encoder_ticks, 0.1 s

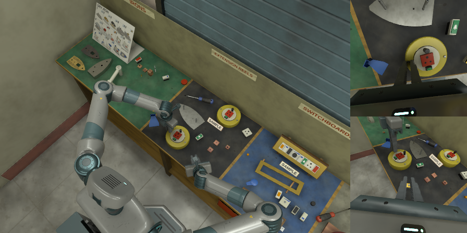R joints 88 31 -116 131 -156 47 74, 517 27 133, 40 58 -71, 82 -57 -1, 12. L joints 82 50 -103 107 -101 73 61, 564 285 56, 0 0 -100, 4 -100 0, 12. Torso joints 771. Camera 105 -362 1657, 30 38 -88, 71 -70 -6
3050,2403,724,3536,274,2586,2885,12,2986,2612,873,3263,904,2880,2746,12,771

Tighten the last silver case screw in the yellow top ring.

3050,2403,724,3536,274,2586,2885,12,2987,2611,874,3261,906,2881,2745,0,771
